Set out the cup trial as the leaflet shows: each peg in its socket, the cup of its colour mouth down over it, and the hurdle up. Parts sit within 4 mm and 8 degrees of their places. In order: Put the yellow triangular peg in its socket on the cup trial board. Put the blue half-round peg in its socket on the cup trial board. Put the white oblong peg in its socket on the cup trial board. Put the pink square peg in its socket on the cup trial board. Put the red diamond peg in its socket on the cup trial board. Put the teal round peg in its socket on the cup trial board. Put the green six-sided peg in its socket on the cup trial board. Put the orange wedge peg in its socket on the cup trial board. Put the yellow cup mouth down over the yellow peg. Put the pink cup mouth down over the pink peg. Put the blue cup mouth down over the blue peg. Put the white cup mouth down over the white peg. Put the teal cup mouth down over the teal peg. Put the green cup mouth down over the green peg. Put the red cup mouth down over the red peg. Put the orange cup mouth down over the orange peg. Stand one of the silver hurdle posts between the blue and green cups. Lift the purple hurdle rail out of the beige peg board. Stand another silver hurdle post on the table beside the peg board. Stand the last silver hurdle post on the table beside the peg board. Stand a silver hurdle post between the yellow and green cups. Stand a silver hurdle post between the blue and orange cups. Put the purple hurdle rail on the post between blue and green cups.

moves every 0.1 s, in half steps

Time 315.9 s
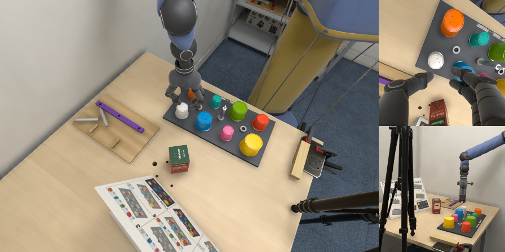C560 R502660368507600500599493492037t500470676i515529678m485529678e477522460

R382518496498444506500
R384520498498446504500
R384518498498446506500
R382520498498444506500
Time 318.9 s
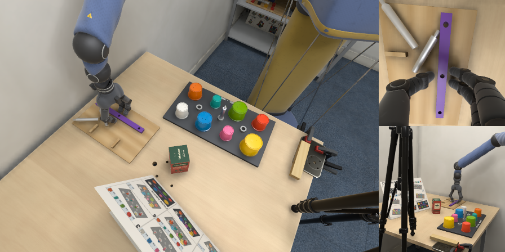C560 R434686366500600500553500585032t500472677i515526678m485527677e474530441

R502506502t500502500i500500501
R502496502t500505500i500495500m500496500
Rt500504500
Rt500505500i500494500m500496501
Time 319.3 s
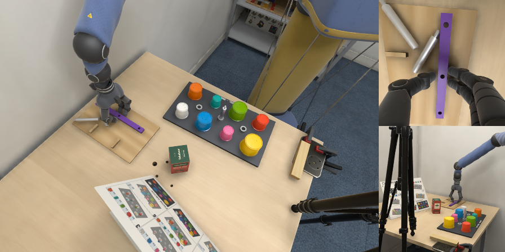C560 R434686366500600500553500585025t500476676i515522678m485524678e474530441

Rt500505500i500495500m500496501
Ri500500499m500496500
Rt500505500i500500499m500494500
Rt500501500i500498500m500499500
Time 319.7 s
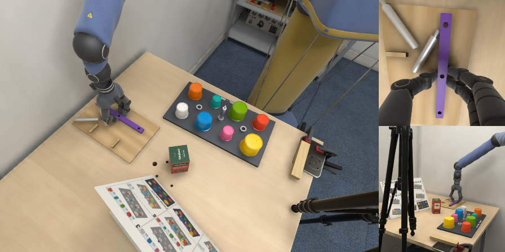C560 R434686366500600500553500585020t500479677i515522678m485521679e474530442

Rt500505498i500495499m500496498
Rt500509496i500491498m500493497
Rt500512495i500490497m500490496
Rm500491497
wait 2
R506486506
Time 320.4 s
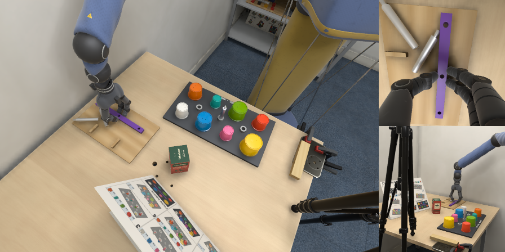C560 R434686366500600500553500585017t500480676i515520678m485520678e474530441

R510476514
R519466534
R527464549502500498500
R529474561506500496500
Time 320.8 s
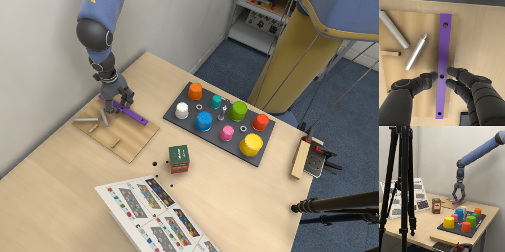C560 R439679374501600501553499585017t500480676i515520678m485520678e475525450

R531490567508500494500
R533498571508500494500
R533502571508500494500
R527514557508500494500e500504504
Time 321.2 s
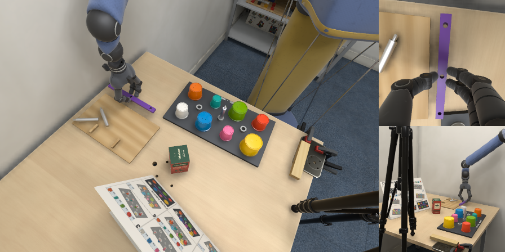C560 R446680389505600507553491585017t500480676i515520678m485520678e476520456

R519526542506500496500
R510524522
R504518510
hold
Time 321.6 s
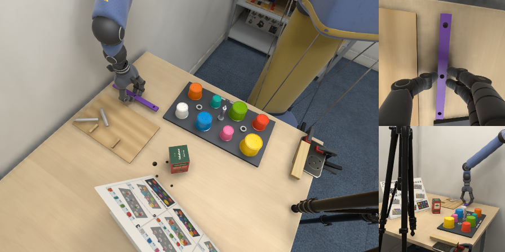C560 R447685393506599509553489584017t500480676i515520678m485520678e476521456

R502498500
hold
hold
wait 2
R502498500
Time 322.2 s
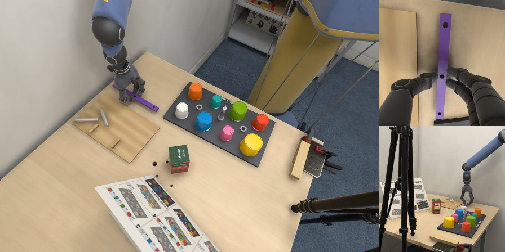C560 R447685393506599509553489584017t500480676i515520678m485520678e476521455

hold
R502496500
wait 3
R502500502500500502500
R502504502500500504500
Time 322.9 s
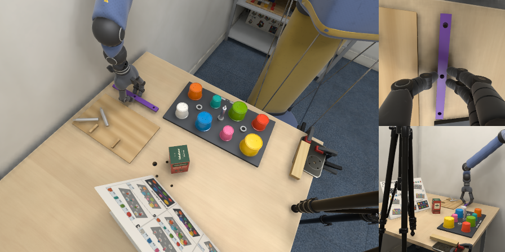C560 R447686393506599509553489584017t500480676i515520678m485520678e476522455

R504506502
R502508502
R500508502
R502496502i500489496
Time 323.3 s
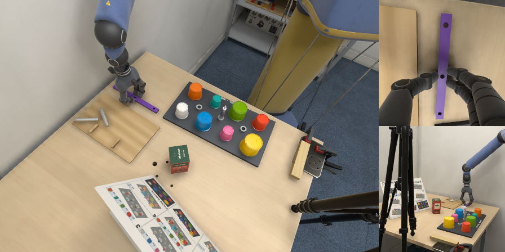C560 R447688392504600509553490584016t500482675i515520678m485521678e476522454

R502494504
hold
hold
hold
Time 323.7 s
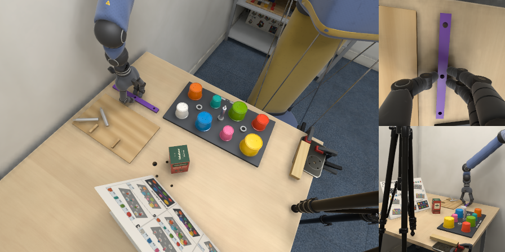C560 R447687393504599509553490584017t500481676i515520678m485520678e476522454

hold
Rt500507497i500492497m500493498
R502494502t500503499i500497499m500498499
Rt500499500i500501500m500501500
Rt500498500i500503500m500503500
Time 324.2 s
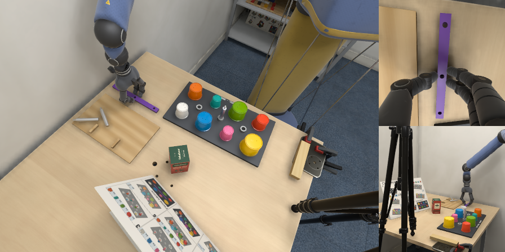C560 R447687393504599509553490584019t500479676i515520678m485521678e476522454

Rt500497500i500504500m500504500
Rt500496500i500504500m500504500
Rt500494500i500505500m500505500
Rt500494500i500504500
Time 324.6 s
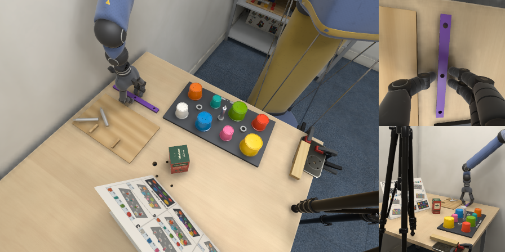C560 R447687393504599509553490584028t500475676i515525678m485525678e476522454

hold
hold
hold
hold
R502484502
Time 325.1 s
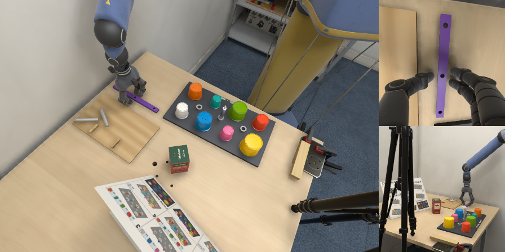C560 R447687393504599509553490584034t500471676i515527678m485528678e476522454

R500468498498498500500
R488444478496490502500
R473430459494480502500
R461432439490472502500
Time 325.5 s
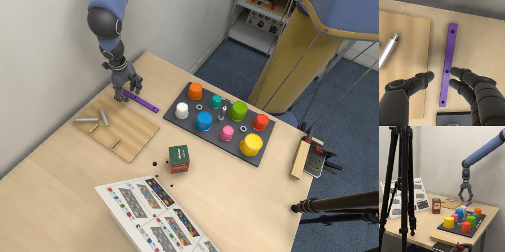C560 R444676388503600507546493589034t500471676i515528678m485528678e476519458

R455446429488468504500
R463464443490474504500
R479478466494484502500
R492488486496492500500
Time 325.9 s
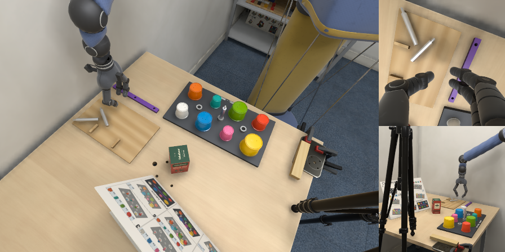C560 R436668376500600500528500596034t500471676i515528678m485528678e476519456

R498494498
hold
hold
R504496502
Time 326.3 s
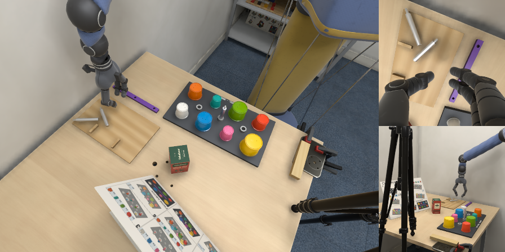C560 R435668375500600499527501596034t500471676i515528678m485528678e476519456

hold
R502496502t500497502i500503501m500503501
Rt500482506i500518505m500518505
Rt500463506i500535505m500535505
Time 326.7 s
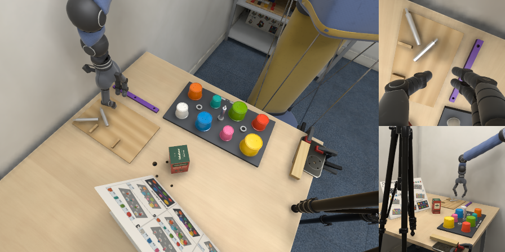C560 R435668375500600499527501596055t500461681i515538682m485538682e476519456

Rt500447500i500552500m500552500
Rt500457495i500546495m500546495
Rt500473494
hold
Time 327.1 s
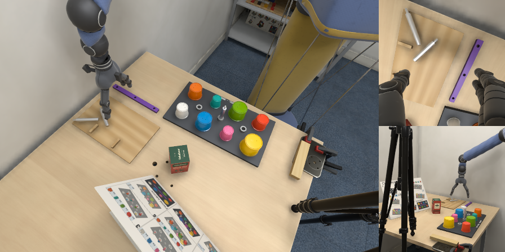C560 R435668375500600499527501596152t500411678i515588679m485588679e476519456

Rt500495499
Rt500498499
R500496500t500508499i500492500m500492500
R498498500500498502500t500512499i500488500m500488500
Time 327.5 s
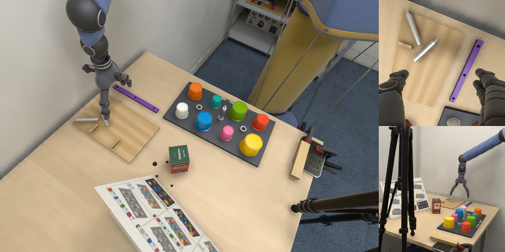C560 R435668375500600499527501596149t500413677i515585679m485585679e476519456

R498498500t500511500i500489500m500489500
R496498498500498500500t500509500i500489500m500490500
R496498498t500507500i500489500m500489500
R496498500500498500500t500506500i500489500m500489500
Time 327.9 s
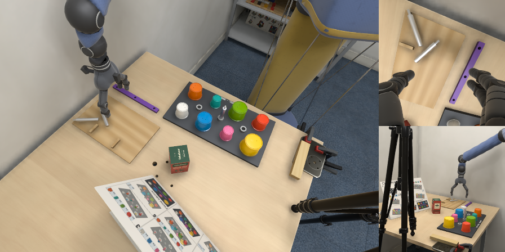C560 R434668374500600499525501597123t500425677i515570678m485571679e476519455

R496498500t500506500i500489500m500489500
R496498498t500507500i500489500m500489500
R494498496500498500500t500507500i500489500m500489500
R490500496500496500500t500508500i500489500m500489500
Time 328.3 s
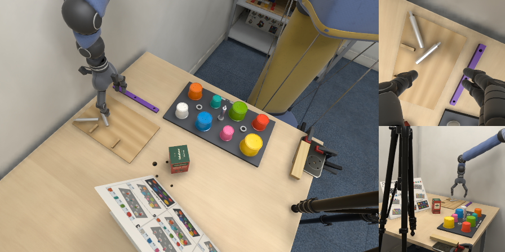C560 R432669374500600500524500597102t500433677i515557678m485557678e476520454

R486502494500494500500t500509500i500489500m500489500
R484502492500494500500t500509500i500488496m500489497
R482502492500494502500t500509499i500488490m500488491
R478502492500494502500t500509500i500488485m500488486
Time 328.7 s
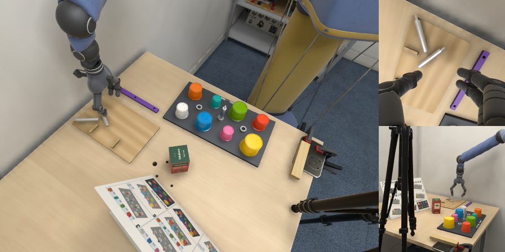C560 R427670372500600500519500598075t500444677i515541672m485542673e475522451

R480502492500494500500t500509500i500489486m500488485
R478502490500492500500t500512493i500489491m500489490
R478502490500492502500t500512488i500490496m500490495
R478504490500492502500t500512484i500494499m500492499
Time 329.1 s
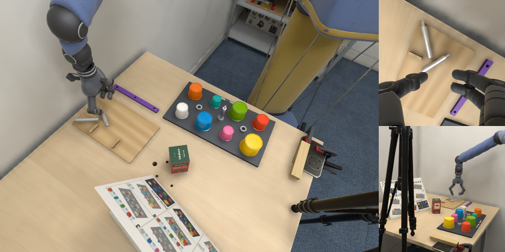C560 R422671369500600500514500599047t500459668i515528660m485529660e475525446

R478504492500494500500t500511488i500495500
R476502492500494500500t500509493
R476502490498492502500t500507498
R478504490498492502500t500505500
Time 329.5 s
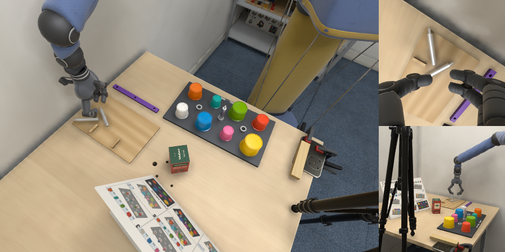C560 R416673367500600500508500600032t500470659i515525660m485525660e474528442

R478502492500494502500t500493503
R478502490500492500500t500503500
R480502490500492500500
R480502492500494502500
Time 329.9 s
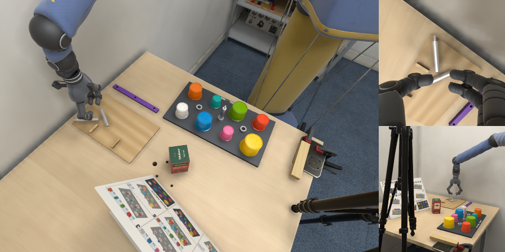C560 R411674365500600500502500600030t500472659i515525660m485525660e474531437

R480502492500494502500
R484502492500494502500
R486500494500496502500
R486498494500496500500
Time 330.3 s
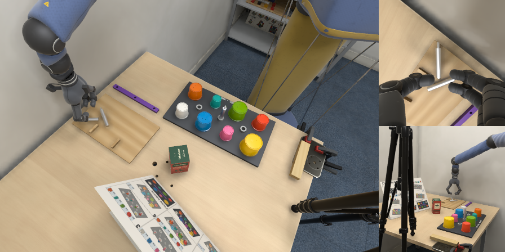C560 R407675363500600500498500600029t500474659i515525660m485525660e474534433

R488500494500496500500
R488500496500496502500
R490500496500496502500
R490498496500496500500
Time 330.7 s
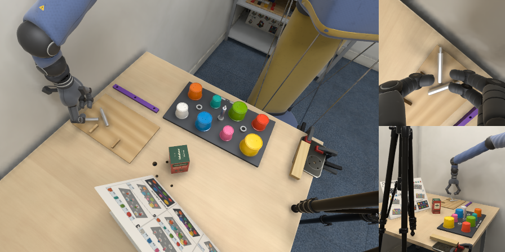C560 R404676361500600500495500600029t500474659i515525660m485525660e474537429

R492498496
R494498498500498502500
R496498498500498502500
R496498500500498500500
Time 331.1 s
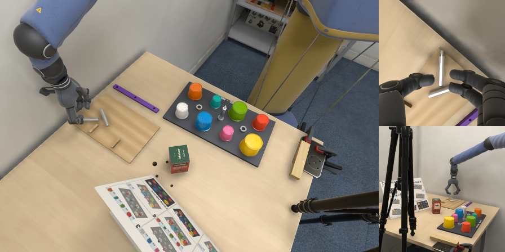C560 R402677361500600500493500600029t500474659i515525660m485525660e475538427

R498498500
R498498500500498500500
R498496500
R498496500
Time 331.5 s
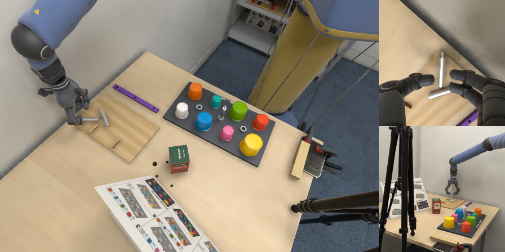C560 R400677360500600500492500600029t500474659i515525660m485525660e475539425

R498498500500498502500
R498498500
R500498500
hold
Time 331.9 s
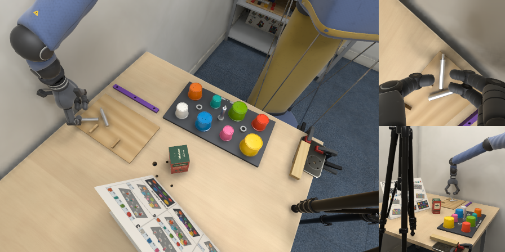C560 R400678360499600500491500600029t500474659i515525660m485525660e475540425

R502496502
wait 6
R504496504
hold
hold
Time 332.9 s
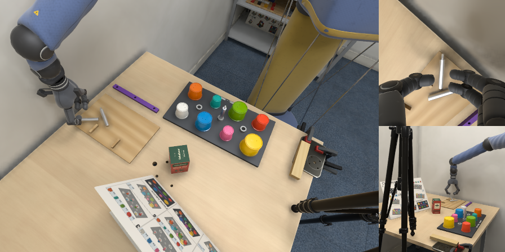C560 R400677360499600500491500600029t500474659i515525660m485525660e475540425

hold
R504504500
R504514500
R504522502498500500500
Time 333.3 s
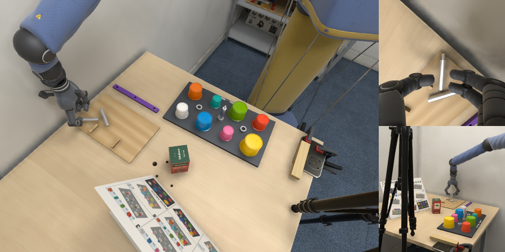C560 R400680360500600500491500600029t500474659i515525660m485525660e475541424

R502526502498502500500
R502526504
R504526502500500500500
R504518502e505522466
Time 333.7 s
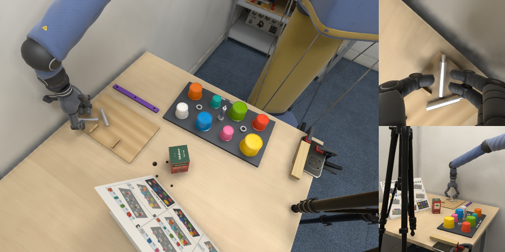C560 R400687360500600500492500600029t500474659i515525660m485525660e476544421

R504512502e505518472
hold
R502498506
hold
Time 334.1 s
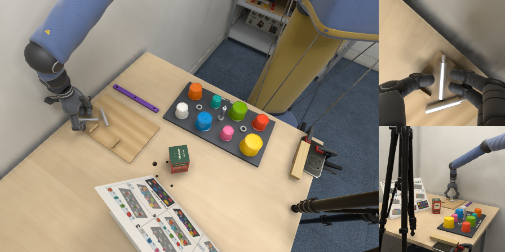C560 R400688360500600500492500600029t500474659i515525660m485525660e476545420

hold
R504498502
R504502502
R502504502
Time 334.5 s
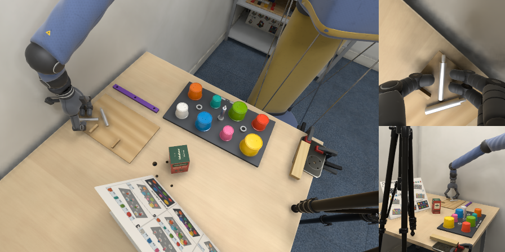C560 R400689360500600500492500600029t500474659i515525660m485525660e476545420

R502506502
R502508500
R504508500
R504506502
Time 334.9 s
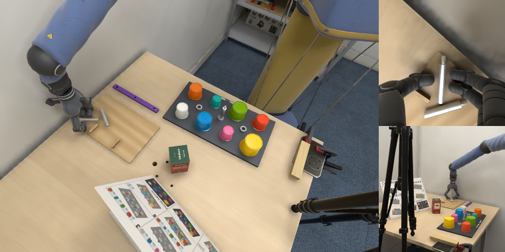C560 R400691360500600500492500600029t500474659i515524660m485525660e476546419

R504496502i500501500
hold
R502496502
hold
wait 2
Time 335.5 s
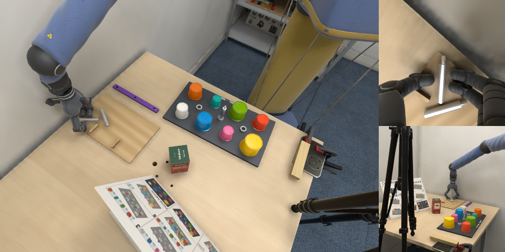C560 R400691360500600500492500600029t500474659i515525660m485525660e476546419

Rt500505500i500495500m500495500
hold
Ri500495500m500495500
R504496502t500503500i500495500m500495500
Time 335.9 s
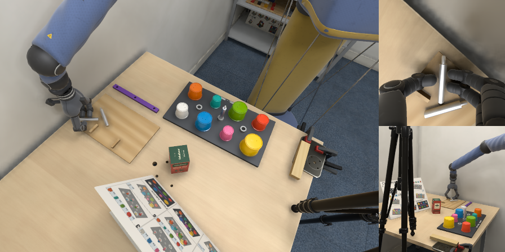C560 R400691360500600500492500600019t500478659i515520660m485520660e476546419

Ri500495500m500495500
Rt500503500i500495500m500495500
Rt500504500i500495500m500495500
Rt500501500i500495500m500499500
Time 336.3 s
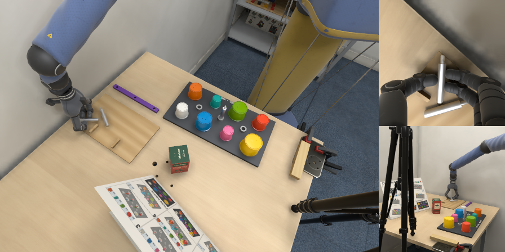C560 R400691360500600500492500600012t500481659i515515660m485515661e476546419

Rt500500499i500500499m500499499
Rt500502498i500499498m500497498
Rt500504497i500498498m500496498
hold
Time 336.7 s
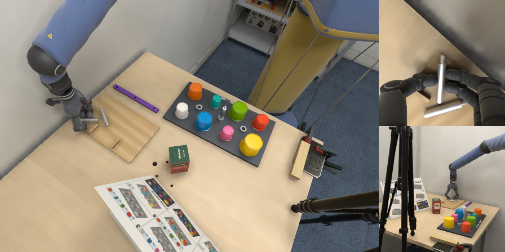C560 R400691360500600500492500600012t500481658i515515659m485515660e476546419

Rt500505498i500496499m500496498
hold
Rm500496498
Rm500495498
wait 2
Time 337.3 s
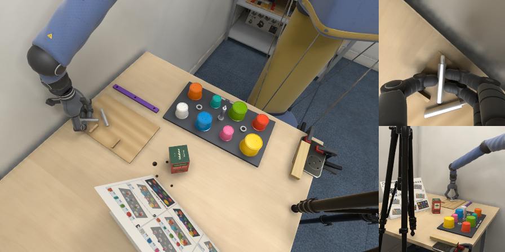C560 R400691360500600500492500600011t500481658i515515660m485514660e476546419

R502492502
R504488502
R506480500
R508470498
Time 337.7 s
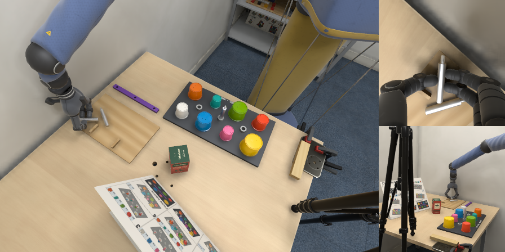C560 R401688360500600500492500600011t500481658i515515660m485514660e476545420

R510454496500500502500
R514444490500500504500
R516448480498498512500
R515460472498498522500
